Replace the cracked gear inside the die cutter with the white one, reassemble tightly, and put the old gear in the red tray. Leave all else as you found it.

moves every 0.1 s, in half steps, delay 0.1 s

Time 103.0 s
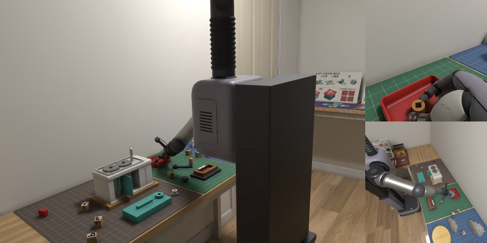C513 R465634602430570514519500598013t513521605i513555605m506538553r491536547e538552548

Rt500489500m500498506r500498506
Rm500499506r500499505
Rm499500505r500499504
Rr500500503
hold
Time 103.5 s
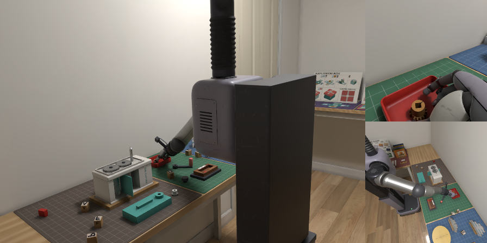C513 R465634602430570514519500598031t513509605i513570605m505536561r492534554e538552548

R500484498
R500462498
R506442483500498502500
R517432456500492502500
R533444423500486504500e585452516
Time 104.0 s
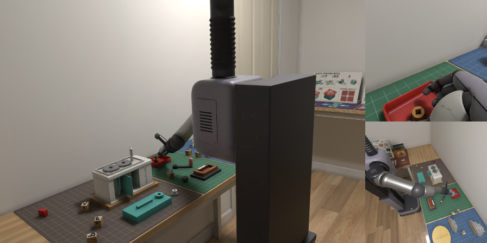C513 R466628601429569514519500598032t513509605i513570605m505537562r492534555e540548549

R547464395499480506500e599468512
R555482376499476508500
R556492366501474508500
R557496362501474508500
R557498360499474510500
